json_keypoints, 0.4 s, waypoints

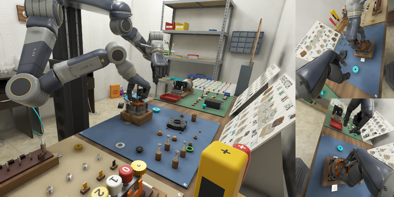R 372 -11 85, -5 2 -100, 43 90 0, 6, tips 18 32 107, 18 60 109, 6 45 65, -10 42 58, -22 41 52. L 370 139 153, 0 0 -100, -70 71 0, 14, tips 15 -27 125, 15 -67 125, 7 -44 74, -10 -41 66, -21 -39 60. Base. Camera 764 -585 332, -49 82 -32, 85 53 6
{"right": {"points": [378.0, -13.8, 204.8, 366.4, -22.5, 85.0, 377.5, 0.6, 85.0], "thumb": [17.9, 31.6, 107.0], "index": [18.3, 59.9, 108.7], "middle": [6.3, 44.5, 64.7], "ring": [-10.4, 41.5, 57.9], "little": [-21.8, 41.1, 52.4]}, "left": {"points": [370.8, 139.8, 273.1, 358.5, 151.4, 153.1, 382.0, 127.4, 153.1], "thumb": [15.0, -26.7, 124.5], "index": [15.4, -66.7, 125.5], "middle": [6.6, -43.7, 74.5], "ring": [-9.7, -40.6, 65.9], "little": [-21.4, -39.2, 59.7]}, "base": [0.0, 0.0, 0.000]}

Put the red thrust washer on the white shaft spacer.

{"right": {"points": [378.0, -13.8, 205.0, 367.5, -20.3, 85.2, 376.4, -1.8, 85.2], "thumb": [17.8, 34.8, 104.7], "index": [19.3, 54.0, 105.7], "middle": [6.3, 44.6, 64.7], "ring": [-10.6, 41.7, 57.8], "little": [-21.1, 40.3, 52.9]}, "left": {"points": [370.7, 139.7, 273.2, 330.6, 179.6, 153.2, 409.7, 98.8, 153.2], "thumb": [15.9, 9.5, 124.1], "index": [20.0, -104.0, 124.7], "middle": [5.5, -103.6, 125.5], "ring": [-9.8, -40.7, 66.3], "little": [-21.5, -39.2, 60.0]}, "base": [0.1, 0.1, 0.000]}
